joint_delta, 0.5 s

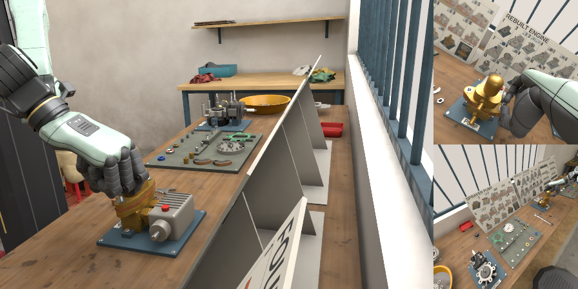R joints 51 36 76 33 -89 -41, 589 -414 95, 3 14 -99, 100 -1 3, 0, tips 23 41 129, 25 67 131, 8 53 80, -13 50 71. Torso joints 640. Base. Camera 936 -872 363, -32 89 -32, 95 31 -7

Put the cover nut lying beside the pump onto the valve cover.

R501496502500501498501t500503499i500497498m500500500r500500500 B500500500
